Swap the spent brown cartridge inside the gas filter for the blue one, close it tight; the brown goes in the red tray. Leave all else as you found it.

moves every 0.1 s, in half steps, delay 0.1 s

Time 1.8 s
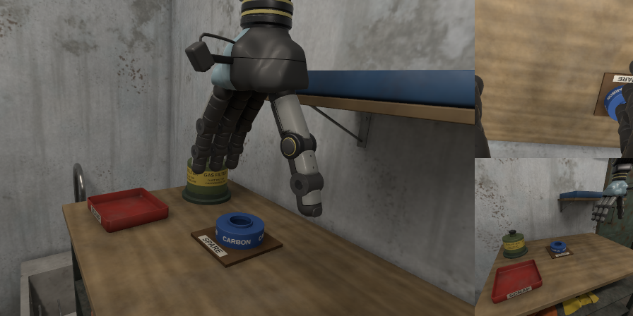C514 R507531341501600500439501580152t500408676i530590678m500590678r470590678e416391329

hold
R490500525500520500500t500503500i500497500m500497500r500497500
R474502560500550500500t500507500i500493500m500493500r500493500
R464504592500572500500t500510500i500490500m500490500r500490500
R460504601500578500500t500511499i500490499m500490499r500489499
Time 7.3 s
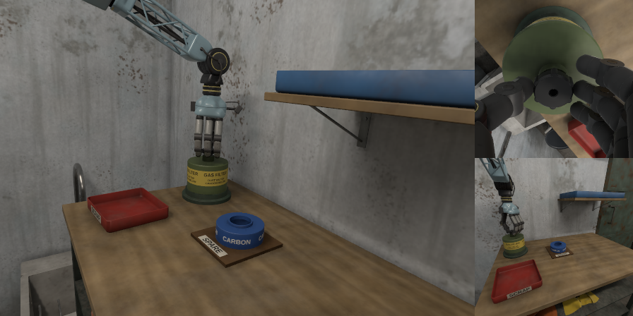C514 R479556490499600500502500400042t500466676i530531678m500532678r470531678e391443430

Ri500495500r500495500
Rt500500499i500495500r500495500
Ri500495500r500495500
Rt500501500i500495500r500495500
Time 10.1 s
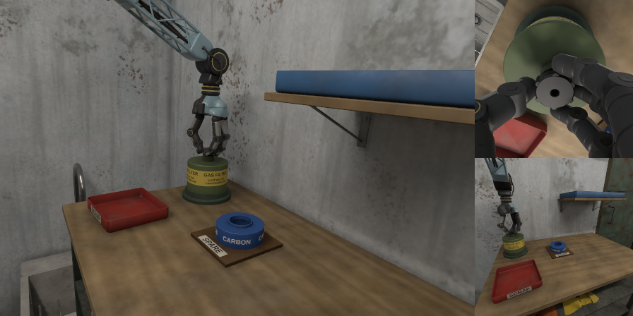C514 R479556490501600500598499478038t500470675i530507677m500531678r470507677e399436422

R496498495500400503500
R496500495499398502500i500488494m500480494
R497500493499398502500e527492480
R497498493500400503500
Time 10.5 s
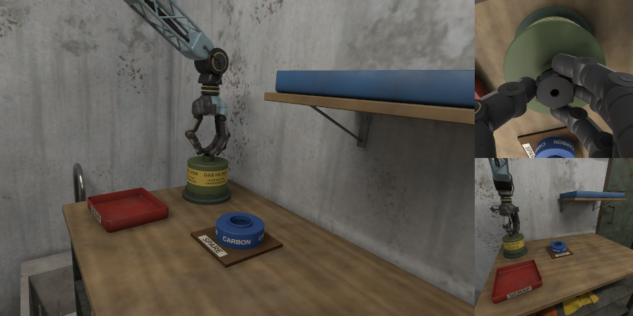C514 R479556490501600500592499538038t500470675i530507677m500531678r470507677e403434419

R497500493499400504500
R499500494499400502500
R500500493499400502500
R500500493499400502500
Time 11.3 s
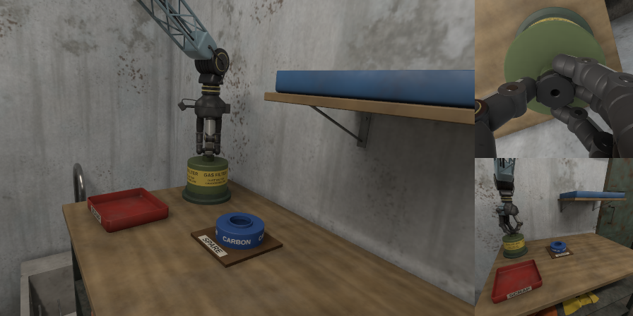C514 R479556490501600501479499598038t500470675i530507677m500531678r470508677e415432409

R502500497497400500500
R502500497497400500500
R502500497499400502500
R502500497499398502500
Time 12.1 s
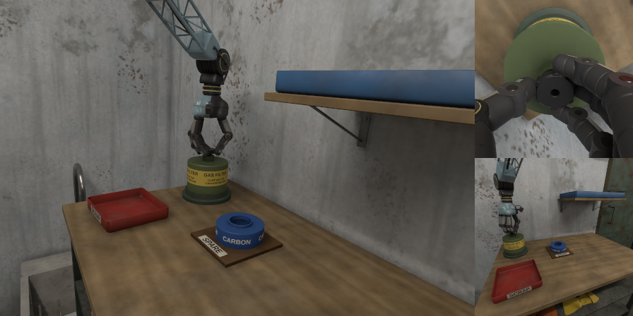C514 R480555490500600500401500488038t500470675i530507677m500531678r470508677e428436399

R501500498500414500500
R501500498500450500500
hold
Ri500489495r500489496
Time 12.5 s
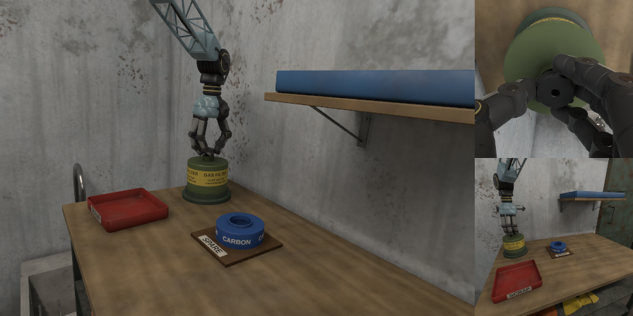C514 R480555490500600500413500450038t500470675i530507677m500531678r470508677e431438397

R501500498498500499500
hold
hold
Rt500522492i500491496m500482495r500490496
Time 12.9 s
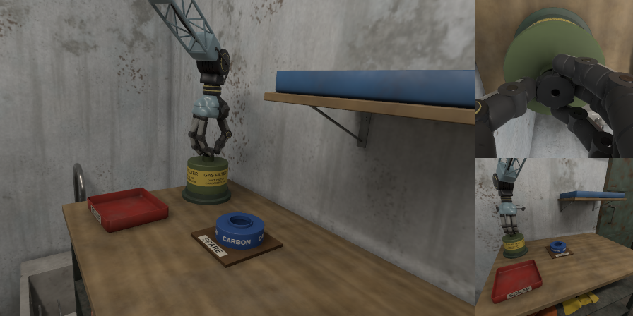C514 R480555490500600500413500450038t500470675i530507677m500531678r470508677e431438397

R501502498t500510497i500496498m500492498r500496498
R501502498501500498500t500499500i500501500m500500501r500501500
Rm500501500
Ri500501500m500501500r500501500
Rt500500499r500501500
Rt500498500i500502500m500502500r500502500
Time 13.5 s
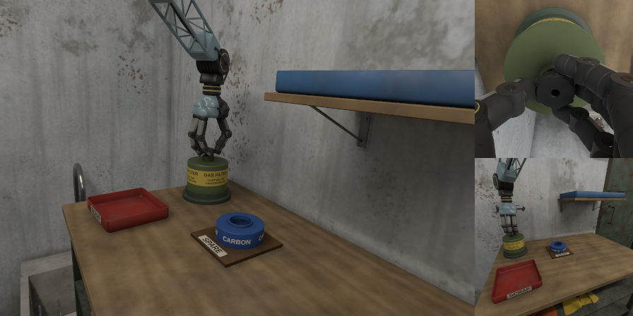C514 R480556490500600500414500450042t500468675i530509677m500533679r470510677e431438397

Rt500494500i500508500m500506499r500508500
Rt500489500i500515500m500510499r500515500
R500500500500506500500t500487500i500522500m500510499r500526499
R498498499500538500500t500489500i500522501m500509500r500525500
R497496498500576500500i500518501m500504500
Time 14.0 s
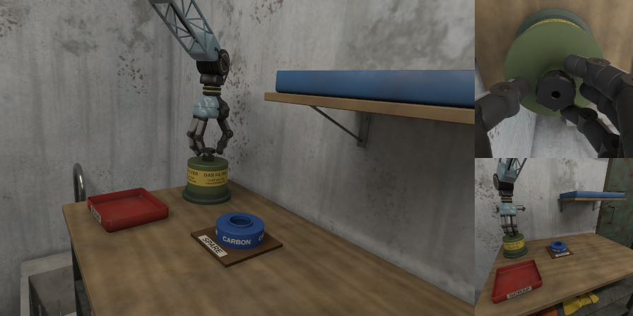C514 R480556490500600500412500453062t500458675i530525677m500543678r470528677e430437398

R497496498500596500500t500498501r500507501
R498498499498600499500m500499500
R501500498498600499500t500502500m500498500
R498500499500602500500t500503500m500497500e467490526
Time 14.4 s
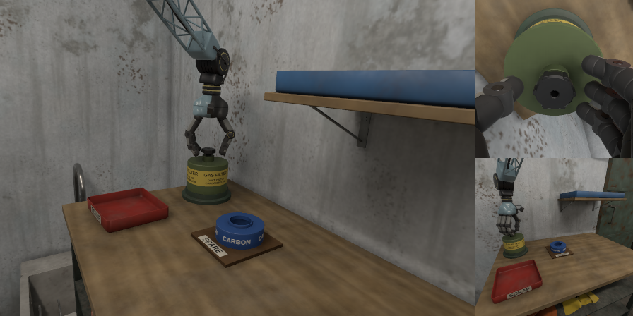C514 R480555489500600500401500516068t500454676i530539678m500545678r470540678e425435402

R498498499500600500500t500503500m500497500
R500498497500600500500t500503500m500497500
R500500500498600499500m500497500
R498500499498600499500t500502500m500497500
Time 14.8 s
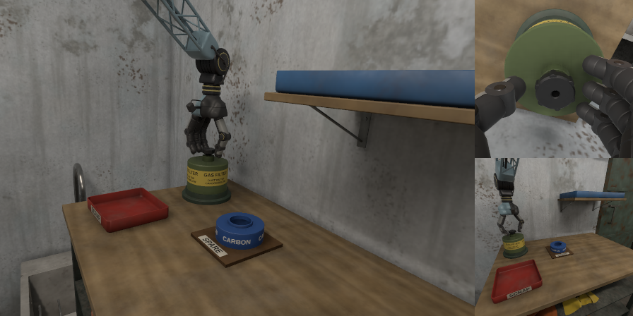C514 R479555489500600500435500576062t500457676i530539678m500542678r470539678e419433406

R498498499498600499500
R498498499500600500500
R498500499500600500500
R498500499498600499500
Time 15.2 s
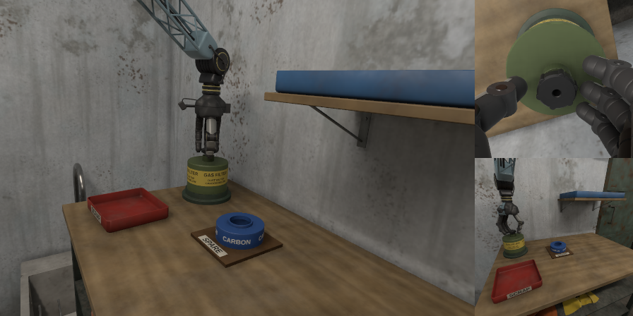C514 R479555489500600500499500600059t500458676i530539678m500540678r470539678e414433410

R497500500498600499500
R499500502498600499500
R500500500501600498500
R499500502501600498500e466506527
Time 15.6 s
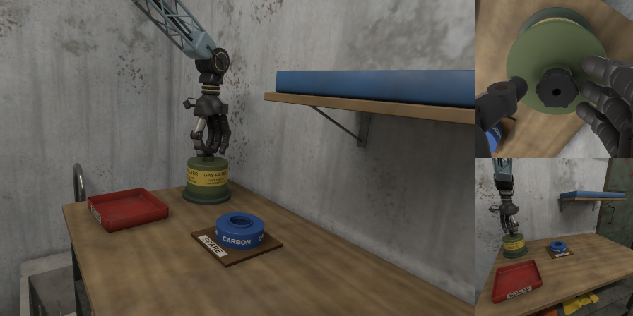C514 R479555489500600500556500583059t500458676i530539678m500540678r470539678e409433414

R500498500500600500500
R499500502498600499500
R502500501498600499500
R499500502498600499500
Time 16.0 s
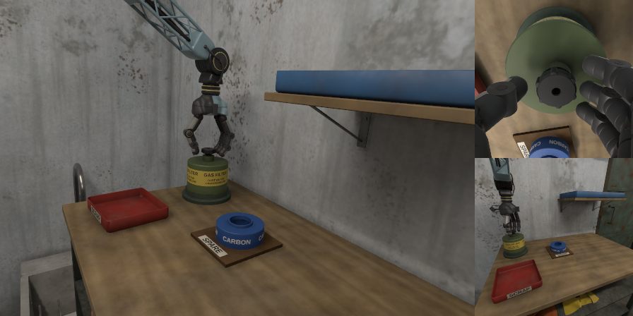C514 R479555490500600500598500519059t500458676i530539678m500540678r470539678e402435420

R500500500500600500500
R500500500500600500500
R502498501501600498500
R500500503498600499500
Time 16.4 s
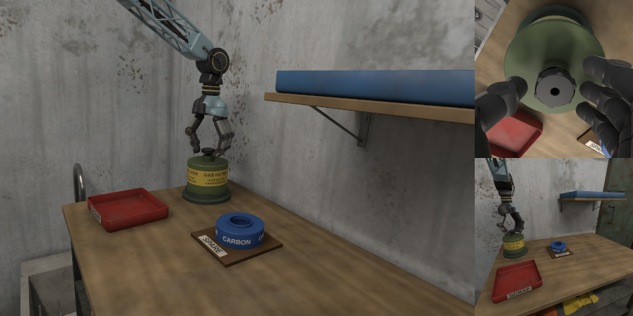C514 R479555490500600500587500451059t500458676i530539678m500540678r470539678e397438424

R500500500498598499500
R500502500498596499500e473520525
R503498500501596498500
R502500501500592500500
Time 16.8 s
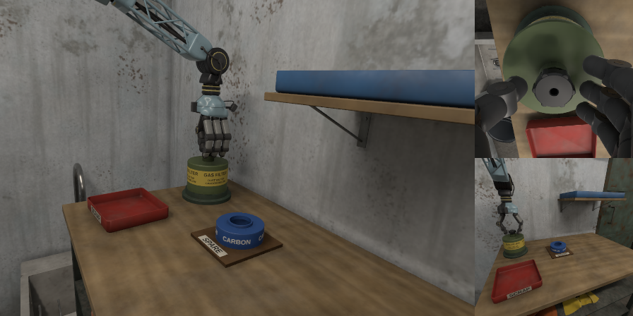C514 R479555490500600500545500411059t500458676i530539678m500540678r470539678e393440427

R501500498500562500500
R500500500500526500500
R500498500
hold
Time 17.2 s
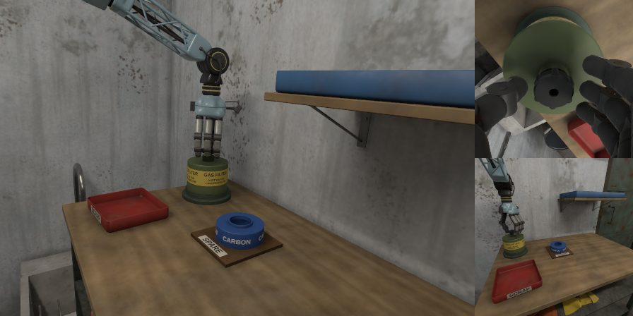C514 R479555490500600500502500400059t500458676i530539678m500540678r470539678e390443430

hold
Rt500503500i500497500m500497500r500497500
Rt500507500i500494500m500493500r500493500
Rt500510500i500490500m500490500r500490500
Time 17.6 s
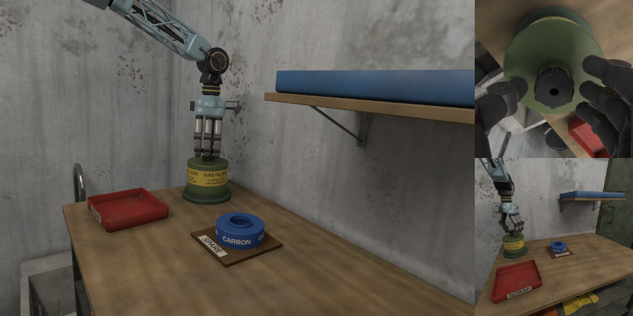C514 R479555490500600500502500400055t500460676i530537678m500538678r470537678e391443430

Rt500511500i500490500m500489500r500489500
Rt500506499i500497500m500497500r500497500
Rt500515495i500494498m500493498r500494498
Rt500522492i500491497m500488496r500491497
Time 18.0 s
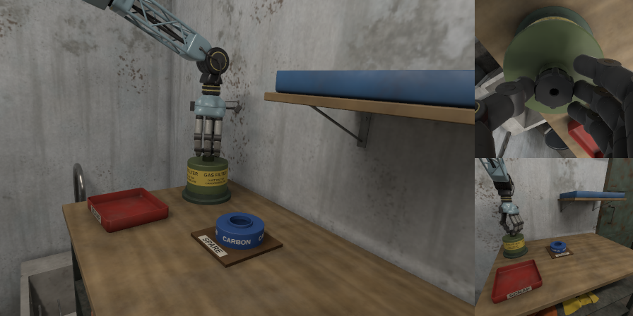C514 R479555490500600500502500400041t500468676i530529678m500532678r470529678e391443430

hold
R500498497500484500500t500521493i500491498m500485496r500492498
R500498497500450500500t500519494m500483496
R500498497500418500500t500517495i500497500r500498500
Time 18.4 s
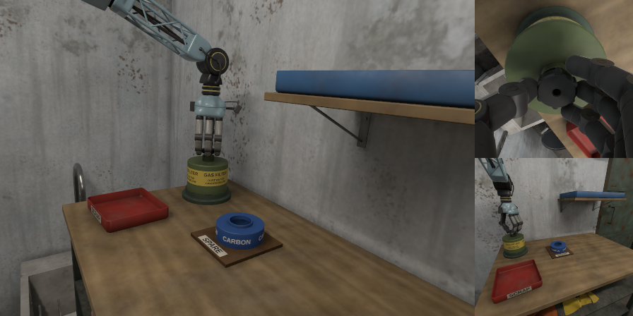C514 R479556491500600500516500401038t500472675i530518675m500533678r470519675e391442429

R498498496500404500500t500514496i500501501m500486498r500500501
R498498496502402501500t500512496i500503501m500487497r500502501e517482483
R499498494502404501500t500509497i500504501m500488498r500503501
R499498494502402501500t500507498i500504501m500489498r500504501
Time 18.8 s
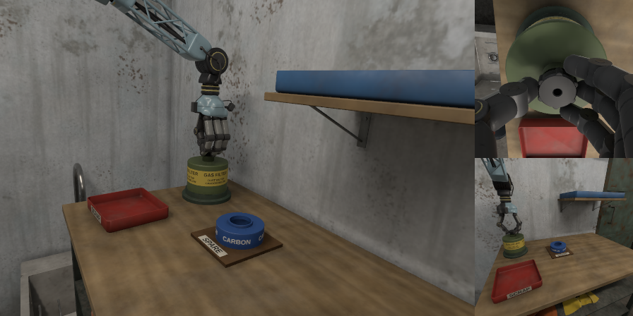C514 R478556491500600500567500426039t500472675i530519676m500534678r470519676e394440427

R499498494502402501500t500505499i500504501m500490498r500504501
R501500496500400503500m500488498
R501500496499400502500t500507498i500501500m500487497r500501500
R501500496500400500500
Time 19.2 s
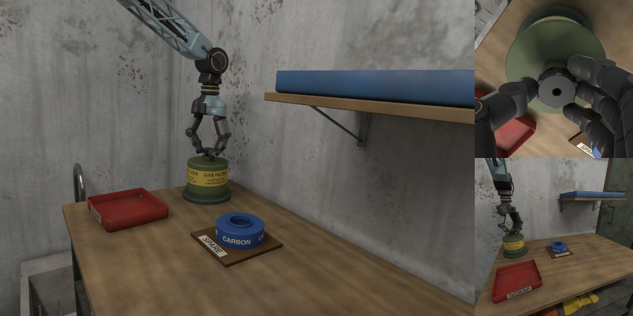C514 R479555490500600500600500493039t500471676i530523676m500533678r470523677e400436421

R498500496502400501500
R501500496500400503500
R501500496500400503500
R500500497502400501500
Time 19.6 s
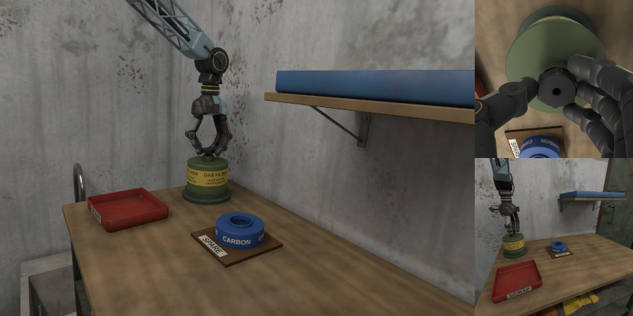C514 R479555489500600500586500551039t500471675i530523676m500533678r470523676e404434418

R500500497502398501500
R500500497499398502500
R500500497499400502500e526500481
R500500497499400502500
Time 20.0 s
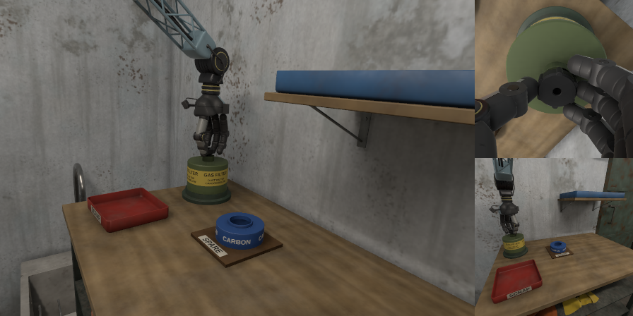C514 R479555489501600500524500597039t500471675i530523676m500533678r470523676e412432412

R500500497499400502500
R501500498499400502500
R500500497499400502500
R500500497502398501500
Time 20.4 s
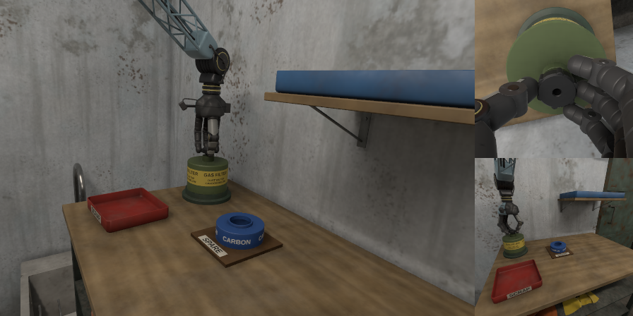C514 R480555489500600500456500590039t500471675i530523676m500533678r470523676e417433407

R500500500502398501500
R500500500499400502500
R500500500499400502500
R500500500500400500500
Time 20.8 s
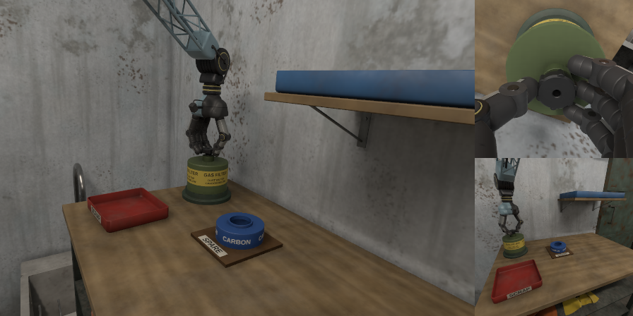C514 R480555489500600500413500549038t500471675i530523676m500533678r470523676e422434404

R500500500502400501500
R499500502500400500500
R499500502499398502500
R497500500499410502500
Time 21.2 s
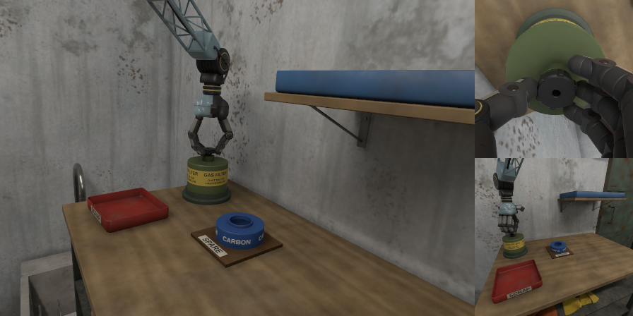C514 R480555490501600500402501481038t500471675i530523676m500532678r470523676e428436399

R498500499502446501500
Re501498498
R498500499500498500500
Rt500509498i500499500r500499500
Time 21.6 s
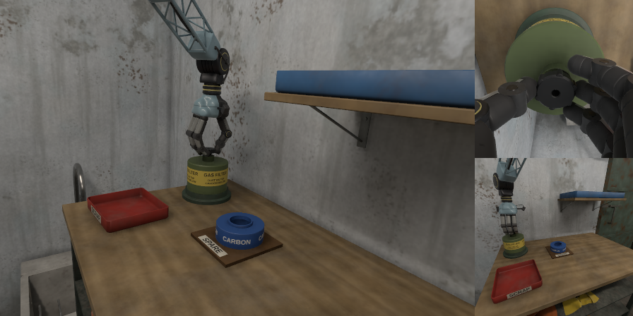C514 R480555490500600500413500450038t500470675i530523676m500532678r470523676e430437397

Rm500490498
Rt500504499m500495499
R498502499t500499500i500501500m500501500r500501500
hold
Rt500499500i500502500m500501500r500502500
Rt500499500i500502500m500501500r500502500
Rt500498500i500503500m500502500r500503500
R498500499500528500500t500494500i500508501m500505500r500508501
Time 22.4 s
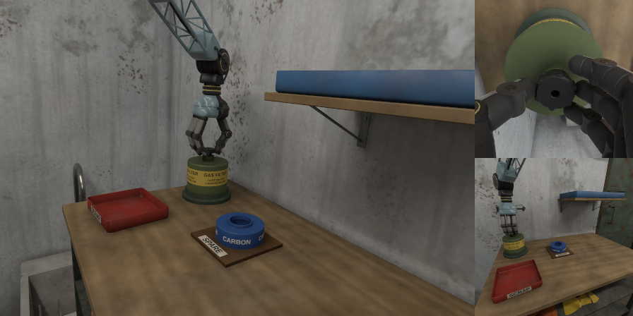C514 R480555490500600500413500450042t500468676i530524676m500533679r470524676e430437398

R500498497500566500500t500489500i500512501m500508500r500513501
R498496499500592500500t500490500i500512501r500512501
R500496497500600500500t500494500i500509501m500503500r500509501
R500500497498600499500t500498500
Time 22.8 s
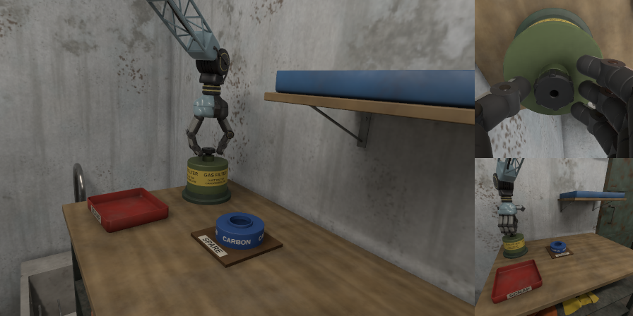C514 R479555490500600500400500493058t500459676i530536677m500540679r470536677e426435400

R501500498498600499500
R500498500498600499500
R501498498500600500500i500501500
R498500499500600500500
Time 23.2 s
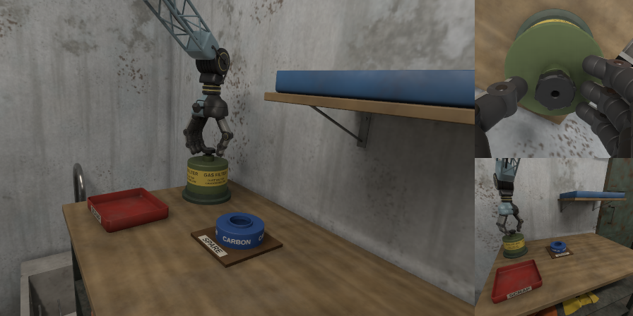C514 R479555489500600500419500559059t500458676i530539678m500540679r470539678e421434405

R498500499498600499500
R498500499498600499500
R498498499500600497500
R500500497501600498500
